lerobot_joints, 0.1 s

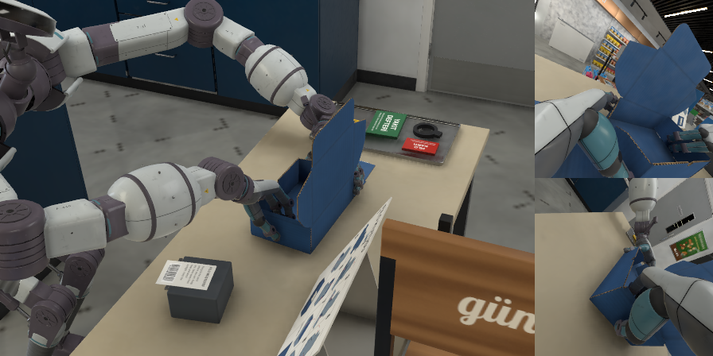R joints 133 48 -104 104 83 -35 -23, 828 -105 39, 42 -7 -91, 25 97 4, 20, tips 22 36 152, 30 78 154, 6 75 153. L joints 132 40 -125 72 23 39 140, 900 112 39, -26 -88 -39, -95 30 -5, 119, tips 13 27 146, 34 -158 138, 6 -153 149. Torso joints 274. Base. Camera 1119 -1366 1084, -20 80 -57, 98 21 -4
{"right_j1.pos": 133.4, "right_j2.pos": 47.9, "right_j3.pos": -103.8, "right_j4.pos": 103.6, "right_j5.pos": 83.2, "right_j6.pos": -35.5, "right_j7.pos": -23.0, "right_grip.pos": 17, "right_thumb_x.pos": 21.6, "right_thumb_y.pos": 35.9, "right_thumb_z.pos": 152.4, "right_index_x.pos": 29.8, "right_index_y.pos": 78.2, "right_index_z.pos": 154.5, "right_middle_x.pos": 5.5, "right_middle_y.pos": 75.1, "right_middle_z.pos": 153.2, "left_j1.pos": 132.1, "left_j2.pos": 40.4, "left_j3.pos": -124.6, "left_j4.pos": 72.4, "left_j5.pos": 22.6, "left_j6.pos": 39.1, "left_j7.pos": 139.7, "left_grip.pos": 100, "left_thumb_x.pos": 13.3, "left_thumb_y.pos": 27.1, "left_thumb_z.pos": 145.6, "left_index_x.pos": 34.4, "left_index_y.pos": -157.6, "left_index_z.pos": 138.1, "left_middle_x.pos": 6.0, "left_middle_y.pos": -153.4, "left_middle_z.pos": 148.8, "t1.pos": 274.2, "forward.pos": 0.0, "left.pos": 0.0, "turn_left.pos": 0.0}

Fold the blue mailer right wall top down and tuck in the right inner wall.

{"right_j1.pos": 133.4, "right_j2.pos": 47.8, "right_j3.pos": -103.8, "right_j4.pos": 103.5, "right_j5.pos": 83.3, "right_j6.pos": -35.4, "right_j7.pos": -23.2, "right_grip.pos": 4, "right_thumb_x.pos": 24.6, "right_thumb_y.pos": 55.9, "right_thumb_z.pos": 146.4, "right_index_x.pos": 29.4, "right_index_y.pos": 62.5, "right_index_z.pos": 149.3, "right_middle_x.pos": 6.5, "right_middle_y.pos": 71.1, "right_middle_z.pos": 151.2, "left_j1.pos": 132.3, "left_j2.pos": 40.3, "left_j3.pos": -124.9, "left_j4.pos": 72.4, "left_j5.pos": 22.5, "left_j6.pos": 39.1, "left_j7.pos": 140.0, "left_grip.pos": 100, "left_thumb_x.pos": 14.8, "left_thumb_y.pos": 16.9, "left_thumb_z.pos": 150.4, "left_index_x.pos": 33.9, "left_index_y.pos": -152.2, "left_index_z.pos": 141.6, "left_middle_x.pos": 5.5, "left_middle_y.pos": -147.6, "left_middle_z.pos": 150.9, "t1.pos": 274.2, "forward.pos": 0.0, "left.pos": 0.1, "turn_left.pos": 0.0}
